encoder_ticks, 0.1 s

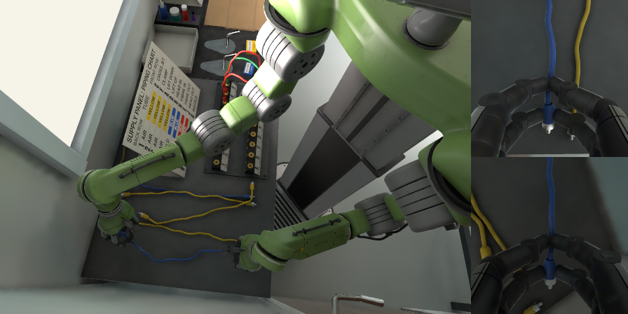R joints 3 12 52 39 51 -112 12, 638 -162 887, 20 24 -95, 89 37 28, 0, tips 18 -5 146, 18 7 147, -18 11 145, -18 -11 145. L joints -17 -51 72 85 45 -115 105, 377 79 854, 16 -17 -97, -66 -75 2, 0, tips 19 3 146, 18 -7 147, -18 -12 145, -18 10 145. Torso joints 713. Base. Camera 453 107 1776, -24 -30 -92, -82 57 3
2081,2183,2641,2490,2629,777,2180,0,18,-5,146,18,7,147,-18,11,145,-18,-11,145,1857,1464,2867,3018,2557,738,3241,0,19,3,146,18,-7,147,-18,-12,145,-18,10,145,713,0,0,2048

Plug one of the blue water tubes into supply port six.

2117,2119,2700,2528,2693,792,2236,0,18,29,121,18,-39,107,-18,-33,111,-18,32,112,1880,1465,2826,3064,2545,816,3176,0,19,-29,122,18,39,107,-18,31,113,-18,-32,113,709,0,0,2048
